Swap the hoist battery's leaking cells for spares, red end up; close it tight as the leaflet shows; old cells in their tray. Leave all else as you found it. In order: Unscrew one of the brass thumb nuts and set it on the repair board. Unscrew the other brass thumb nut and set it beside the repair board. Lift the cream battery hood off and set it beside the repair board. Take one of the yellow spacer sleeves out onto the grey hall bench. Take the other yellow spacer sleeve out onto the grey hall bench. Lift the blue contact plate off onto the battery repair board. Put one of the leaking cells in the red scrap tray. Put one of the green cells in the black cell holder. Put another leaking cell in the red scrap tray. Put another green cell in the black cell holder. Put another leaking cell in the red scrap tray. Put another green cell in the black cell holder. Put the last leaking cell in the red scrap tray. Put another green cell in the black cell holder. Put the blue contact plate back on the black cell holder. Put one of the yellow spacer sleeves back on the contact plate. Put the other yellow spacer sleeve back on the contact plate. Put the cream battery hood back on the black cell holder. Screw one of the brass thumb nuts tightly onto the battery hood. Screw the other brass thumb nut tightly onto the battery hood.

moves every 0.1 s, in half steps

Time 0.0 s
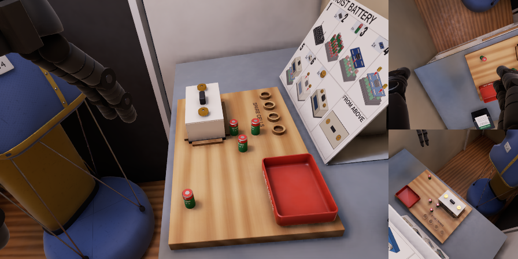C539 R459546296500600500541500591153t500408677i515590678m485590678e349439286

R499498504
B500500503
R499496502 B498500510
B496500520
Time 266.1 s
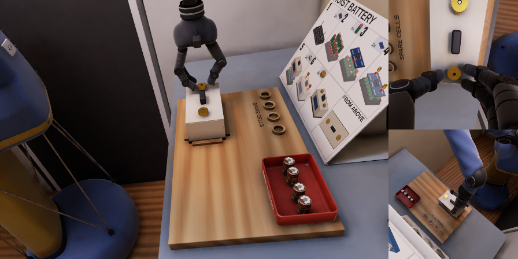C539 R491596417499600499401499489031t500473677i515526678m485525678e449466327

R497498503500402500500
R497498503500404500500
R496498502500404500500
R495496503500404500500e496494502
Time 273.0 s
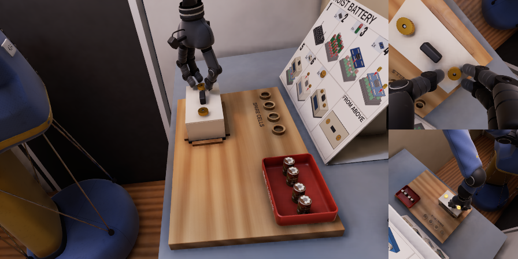C539 R491597416499600499426500567031t500473676i515525678m485526678e449467326

R497498503500404500500
R499498504500404500500
R497498503500404500500
R497496503500404500500e496492505
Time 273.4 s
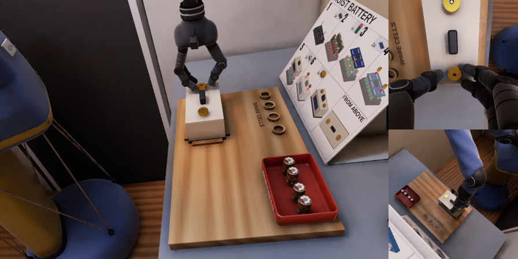C539 R491597417499600499400499501031t500472676i515525678m485526678e448463329

R496496502501402498500
R496496502500402500500
R497496503500404500500
R496496505500402500500
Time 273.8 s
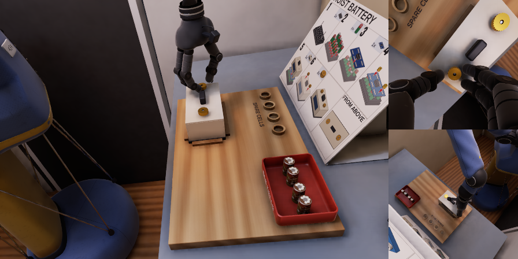C539 R491597417499600499426499433031t500472676i515525678m485526678e446459331

R494498500500402500500
R494498500500402500500e498492506
R496498499500404500500
R497498500500404500500
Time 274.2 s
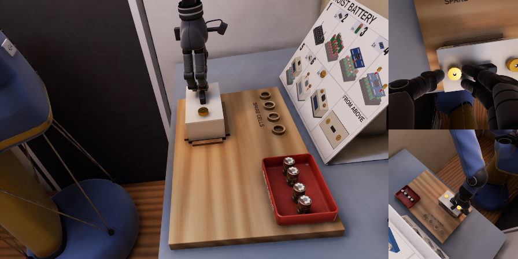C539 R491597417500600499490499401030t500472676i515525678m485526678e445455334

R496498502500402500500
R494498500500402500500t500501500i500499500m500499500
R496502499502402501500t500505500i500495500m500497501
R496504499502404501500m500497501
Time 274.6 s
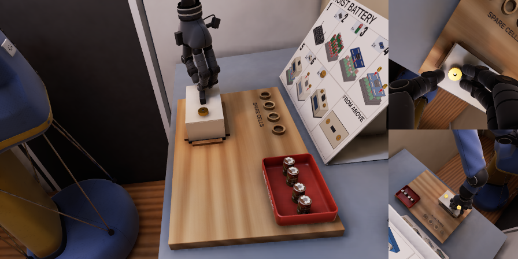C539 R490597417500600499560499420027t500474676i515524678m485522677e443451337

R496506499500410500500t500505500i500495500m500497501e505508497
R497504500500424500500t500505500i500495500m500496500e517530478
R497504500500454500500t500501500i500499500m500499500
R497500500500506500500t500503499i500498499m500497499
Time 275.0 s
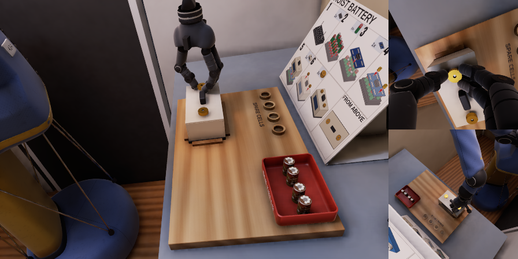C539 R490599417500600499593500462017t500479676i515519678m485519678e444454335

R497498503500550500500t500506498i500496498m500495498
R497498503500578500500t500508497i500494498m500493498
R499498502498592499500e513526482
R500498503500598497500t500507497i500494498m500492497
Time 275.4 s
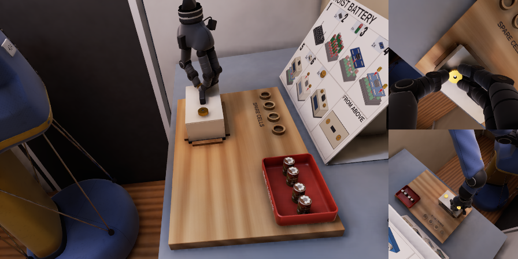C539 R491599417500600499562500422013t500482676i515516677m485518678e446457334

R497500500501600498500
R497502500503598500500i500496499m500492497
R498502499503598500500
R500500500503600500500
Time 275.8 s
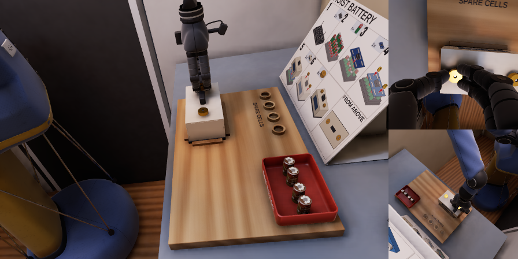C539 R491599417500600499493499400013t500482675i515516677m485519678e447460332

R497498500501600498500m500491497
R497500500501598498500i500498499e511528481
R497502500501598498500
R498500499503596500500
